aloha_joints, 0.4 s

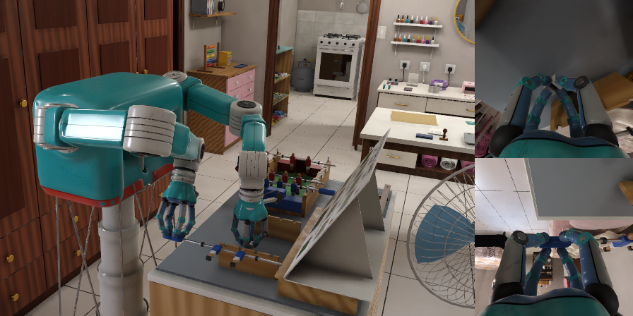R joints 97 38 -98 127 -89 96 -31, 308 -196 96, 7 -50 -86, 73 -57 39, 21, tips 0 -19 121, 20 0 123, 0 16 123, -15 0 122. L joints 88 3 -79 56 -93 82 80, 466 -80 53, 0 0 -100, 98 18 0, 15, tips 0 14 123, 14 0 123, 0 -14 124, -13 0 123. Torso joints 488. Base. Camera 852 -1131 675, -36 87 -33, 92 39 4
[1.544, 0.046, -1.378, 0.971, -1.618, 1.438, 1.396, 0.12, 0.000, 0.014, 0.123, 0.014, 0.000, 0.123, 0.000, -0.014, 0.124, -0.013, 0.000, 0.123, 1.694, 0.666, -1.703, 2.224, -1.548, 1.673, -0.542, 0.17, 0.000, -0.019, 0.121, 0.020, 0.000, 0.123, 0.000, 0.016, 0.123, -0.015, 0.000, 0.122, 0.488, 0.000, 0.000, 0.000]

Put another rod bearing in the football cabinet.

[1.618, 0.103, -1.329, 1.039, -1.569, 1.510, 1.413, 0.00, 0.000, 0.008, 0.121, 0.007, 0.000, 0.120, 0.000, -0.006, 0.120, -0.007, 0.000, 0.120, 1.695, 0.665, -1.702, 2.225, -1.549, 1.674, -0.539, 0.05, 0.000, 0.002, 0.109, -0.018, 0.001, 0.094, 0.000, -0.020, 0.093, 0.018, 0.000, 0.095, 0.489, 0.000, 0.000, 0.000]
